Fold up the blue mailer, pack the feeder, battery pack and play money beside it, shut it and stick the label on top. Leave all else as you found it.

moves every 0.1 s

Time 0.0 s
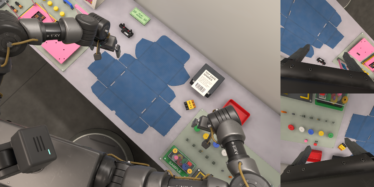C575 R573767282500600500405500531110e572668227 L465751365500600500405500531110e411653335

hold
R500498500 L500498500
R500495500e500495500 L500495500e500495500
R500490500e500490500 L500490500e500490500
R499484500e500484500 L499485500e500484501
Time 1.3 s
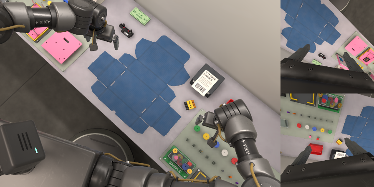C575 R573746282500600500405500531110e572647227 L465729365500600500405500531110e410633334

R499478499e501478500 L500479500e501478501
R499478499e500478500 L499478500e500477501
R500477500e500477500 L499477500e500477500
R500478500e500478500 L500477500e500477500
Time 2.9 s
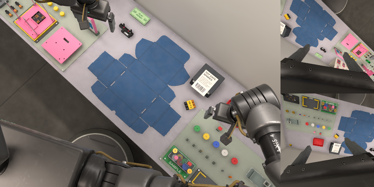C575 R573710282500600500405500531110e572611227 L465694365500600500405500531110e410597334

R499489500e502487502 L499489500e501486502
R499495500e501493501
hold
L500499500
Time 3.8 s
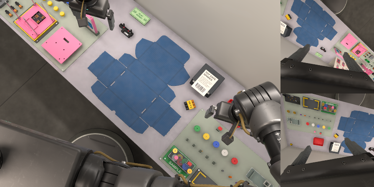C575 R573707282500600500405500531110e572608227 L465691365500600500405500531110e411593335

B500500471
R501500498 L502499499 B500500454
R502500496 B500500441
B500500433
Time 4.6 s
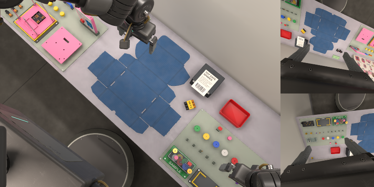C575 R579707233500600500419500559110e562608181 L502691345500600500419500559110e441593333

L498500502 B500500474
hold
R499500503 L498500503
hold
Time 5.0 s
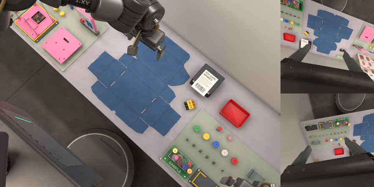C575 R579707225500600500422500563110e559608175 L507691341500600500422500562110e445593332

R499499502
hold
hold
hold
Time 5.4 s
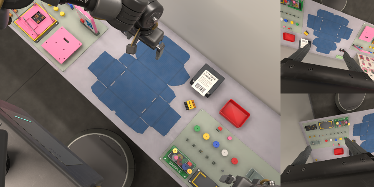C575 R579707226500600500422500562110e559608176 L506691342500600500422500562110e445593332

hold
hold
hold
R499500500
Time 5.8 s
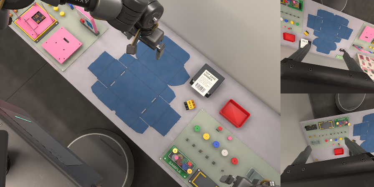C575 R579707226500600500422500562110e559608175 L506691342500600500422500562110e445593332

R500502497501499500500
R501506494502499501500
R501510491503498502500
R500515489503496502500
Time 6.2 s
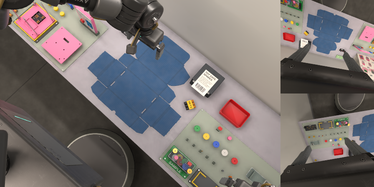C575 R579709224499600502421498561110e559611172 L506691342500600500422500562110e445593332

R499520488504495502500
R496526488506493503500
R493532489507491504500e500538475
R489538493508489505500e501545476
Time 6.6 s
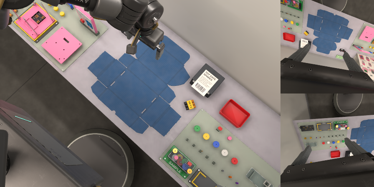C575 R578719219494599510416490553110e559622163 L506691342500600500422500562110e445593332

R484543499508486506500e503551481
R478548507509483506500e504556486
R473551516510480505500e505559493
R466553527512476505500
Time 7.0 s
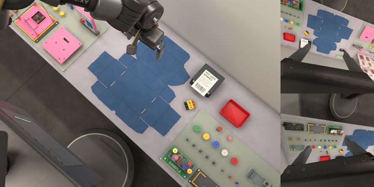C575 R570738222483597520407477530110e560644157 L507691342500600500422500562110e445593332

R460552536513472504500e507564512
R455549544513469503500e508564523
R452544553514465501500e511559537
R449539556514462500500e511554547
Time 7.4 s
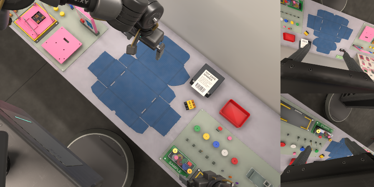C575 R552759239468591527405471484110e564670166 L507691342500600500422500562110e445593332

R448533559515459498500e511547557
R448527558514456496500e511538565
R451521555514454493500e510528572
R457515550514454491500e508516574
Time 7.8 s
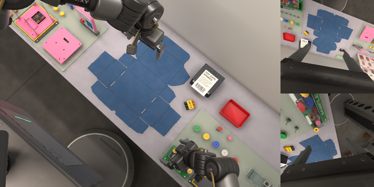C575 R533770263458588522432485428110e568686191 L507691342500600500422500562110e445593332

R464511544513454489500e505506575
R472508539511454487500e503497575
R480506534510455486500e500489574
R489504529509456485500e497482569
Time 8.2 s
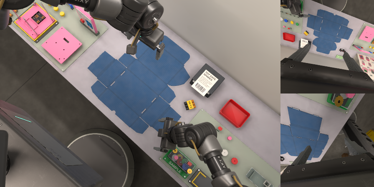C575 R521774279463592510488506401110e570686222 L506691342500600500422500562110e445593332

R498501525507459484500e494477563
R505499522505463484500e492475557
R510497519504466485500e491473550
R514496517503470486500e490474542
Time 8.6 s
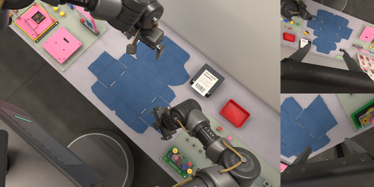C575 R522774289481598502543510410110e568676245 L506691342500600500422500562110e445593332

R515495515502474487500e490475535
R514495512501479489500e490479529
R513495509501484491500e492484521
R510495507500489493500e494488515
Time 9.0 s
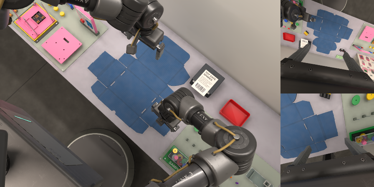C575 R528772294496600500570503428110e564668257 L506691342500600500422500562110e445593332

R506497504500494496500e496493509
hold
hold
hold
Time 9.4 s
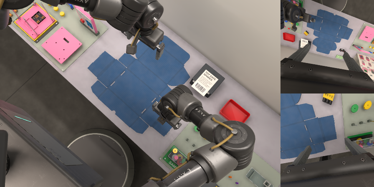C575 R530772295500600500573500432110e563666259 L506691342500600500422500562110e445593332

R506511518500500500460 L496512502500480500460
R512522537 L493524505500460500500e500520526
R517531554 L491532508500448500500e499531537
R518535561501500500500 L491532511500448500500e498534537
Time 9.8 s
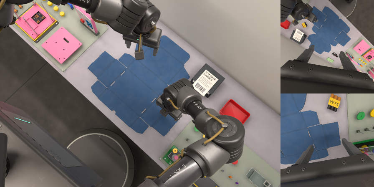C575 R534779307500600500573500432087e558671266 L505698343500600500403500523076e445600341

R512541561503500503500 L490532509500448500500
R505545552506500505500 L490531507500448500500
R501546531505500504500 L491529504500448500500
R501543512 L492529504500448500500
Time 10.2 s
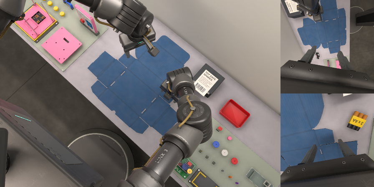C575 R538796327494600504573507432070e541686277 L501711347500600500412500452070e444612352

R500531502 L492529505500448500500
R500519501 L491531507500448500500
R500509501 L491531507500448500500
R500506500501500500500 L491531508500448500500
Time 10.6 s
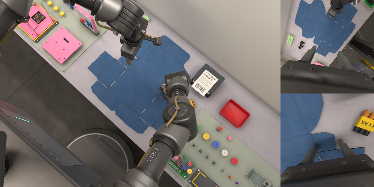C575 R538804328495600504573506432070e534693279 L497723349500600500466500406070e443625360

L492533508500448500500
L492534508500448500500e495532512
L491536509500448500500
L491537509500447500500
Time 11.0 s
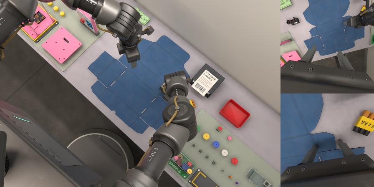C575 R538804328496600504573506432070e534693279 L493737352500600500538500407070e440639366

L492538509500448500500
L493539508500448501500
L496541507498448500500
L499545506496448500500e493542502
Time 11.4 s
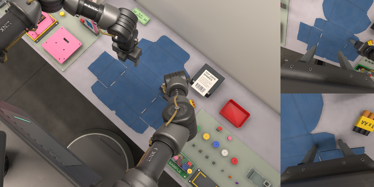C575 R538804328496600504573506432070e534693279 L490752355500600499590499456070e438655369

L505550504492449499500e493543499
L509554503490450498500e494548495
L513556502489450497500e491553492
L514558502489450496500e491556488
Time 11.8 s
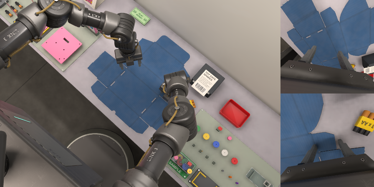C575 R538804328496600504573506432070e534693279 L493773356507599488597497525070e435674367

L513559501489453496500e492555484
L512557502491459497500e496549478
L508550501494475498500e504539475
L505540500498490499500e510527474
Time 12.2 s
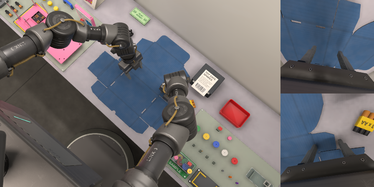C575 R538804328496600504573506432070e534693279 L497796357518597482569501572070e434694358

L503528500
L502518500
L502509501
hold
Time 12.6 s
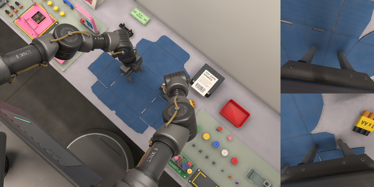C575 R538804328496600504573506432070e534693279 L497803356519597482568500574070e438699352

hold
hold
R495504505 L502507501
R491503508501501502500 L502510501500501500500
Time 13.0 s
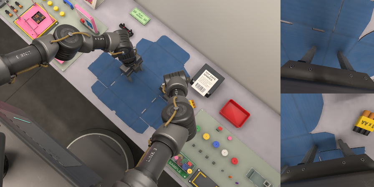C575 R537804328496600504573506432071e534693279 L497804357519597483568500574070e438699351

R491502509
L502510500
R497501505
R497498505 L502510500
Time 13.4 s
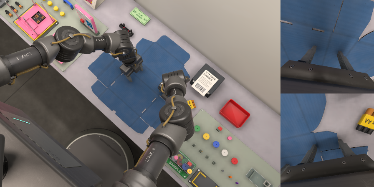C575 R536804329496600505573506432071e532694280 L497804357518597483568500573070e439699350

R496493505
R495487506
R494484508
R492483509
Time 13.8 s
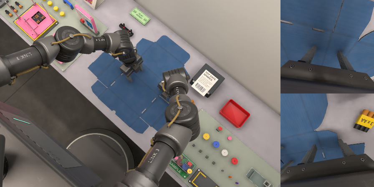C575 R535798329496600505573506432071e536690280 L497804357518597483568500573070e439699350

R489482512
R485482515
R482483519503500504500
R478485521506499508500
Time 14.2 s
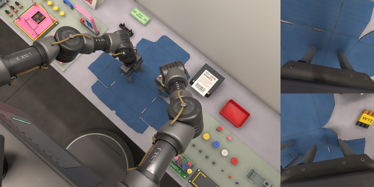C575 R531790334495600506572508432071e537684282 L497804357518597483568500573070e439699350

R476490524510499512500
R474495525512500515500
R475503524514500516500
R477511523514500517500
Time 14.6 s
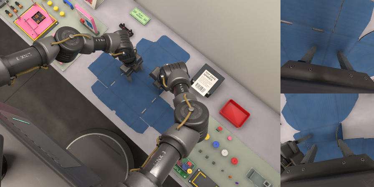C575 R520786343477595522569532435069e541684278 L497804357519597483568500573070e439699350

R482518518514500516500
R486521516514500516500
R490522513512500513500
R493523510508500509500
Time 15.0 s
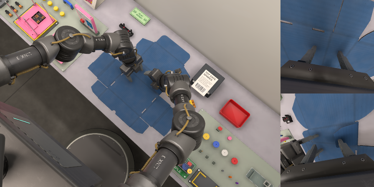C575 R515794348461584537562554443070e540695273 L497804357518597483568500573070e439699350

R496516506504500505500
R499508504
R501503503
hold
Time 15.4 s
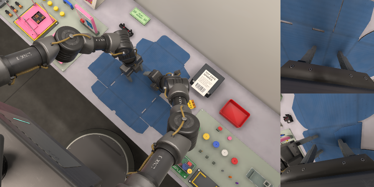C575 R514796349459582539560557444070e537699273 L497804357519597483568500573070e439699350

hold
hold
Le503509489
Le504512485
L502510500e505512483
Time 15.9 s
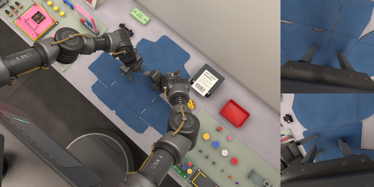C575 R514796349459582539560557444070e537699273 L497804357518597483568500573070e439701348

Le506510484
Le506508485
Le506506487
Le505505489
